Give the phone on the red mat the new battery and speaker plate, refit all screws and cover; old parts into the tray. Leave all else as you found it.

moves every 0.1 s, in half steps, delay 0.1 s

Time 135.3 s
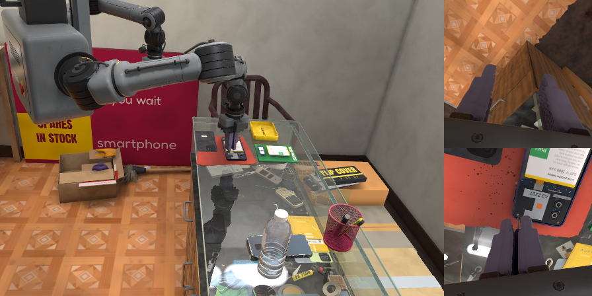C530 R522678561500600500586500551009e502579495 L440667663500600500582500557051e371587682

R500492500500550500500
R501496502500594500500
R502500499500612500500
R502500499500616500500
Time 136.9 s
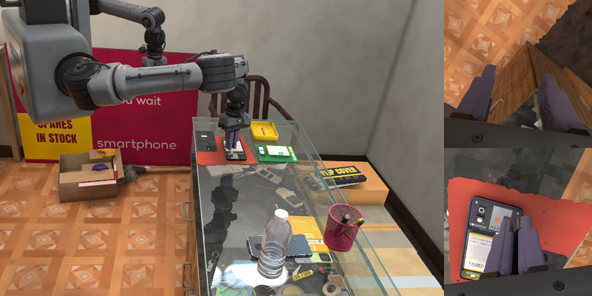C530 R523676560500600500418500443009e503585493 L440667663500600500582500557051e371587682

R498500501500616500500e502506499
R499502498500616500500e499496503
R500500500500618500500
R499502503500616500500e502506499
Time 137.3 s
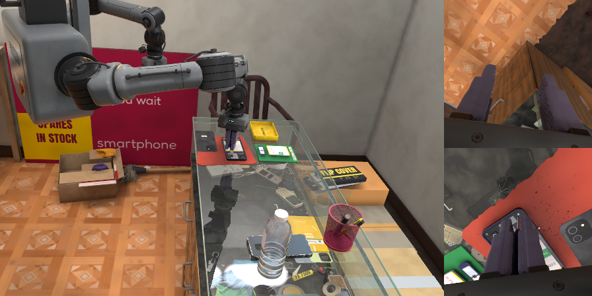C530 R522676560500600500408500539009e503584493 L440667663500600500582500557051e371587682

R498504501502616499500e499496503
R500502500502608499500
R500502500500568500500
R500504500500524500500
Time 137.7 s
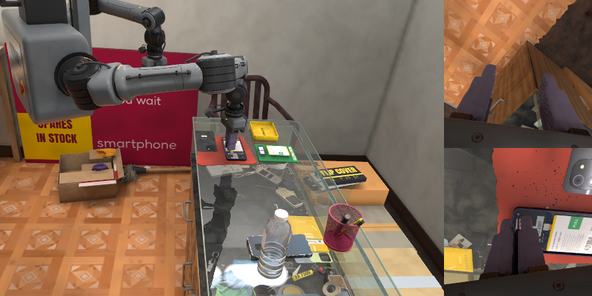C530 R522677560500600500466500594009e503585493 L440667663500600500582500557051e371587682

R501506502
R500506500500496500500
R500504500500476500500
R499504498500454500500e498490504
